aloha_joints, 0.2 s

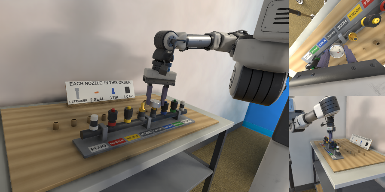R joints 60 108 -80 142 -71 82 106, 521 71 121, 0 0 -100, 41 91 0, 45. Torso joints 587. Base. Camera 76 496 312, 74 -61 -28, -60 -79 14
[1.055, 1.881, -1.397, 2.483, -1.246, 1.429, 1.855, 0.41, 0.587, 0.000, 0.000, 0.000]

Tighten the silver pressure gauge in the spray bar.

[1.055, 1.884, -1.398, 2.483, -1.244, 1.426, 2.083, 0.35, 0.587, 0.000, 0.000, 0.000]
